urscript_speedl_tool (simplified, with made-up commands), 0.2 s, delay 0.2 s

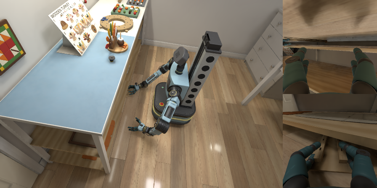R -38 1432 1282, -90 24 -37, -38 0 93, 43, tips 19 -30 131, 19 30 131, -19 49 131, -19 -45 132. L 31 1377 782, -80 31 52, -54 0 -84, 112, tips 19 66 131, 19 -66 131, -19 -66 131, -19 66 131. Base. Camera 1468, 6 75 65, 100 -8 0

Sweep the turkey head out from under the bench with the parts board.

right: speedl(in_tool([0.000, 0.000, 0.000, 0.00, 0.00, 0.00]), a=5)
right: rq_move(155)
right: set_thumb([0.000, 0.000, 0.000])
right: set_index([0.000, 0.000, 0.000])
right: set_middle([0.000, 0.000, 0.000])
right: set_ring([0.000, 0.000, 0.000])
left: speedl(in_tool([0.000, 0.000, 0.000, 0.00, 0.00, 0.00]), a=5)
left: rq_move(0)
left: set_thumb([0.000, 0.000, 0.000])
left: set_index([0.000, 0.000, 0.000])
left: set_middle([0.000, 0.000, 0.000])
left: set_ring([0.000, 0.000, 0.000])
set_base([0.000, 0.000, 0.00])
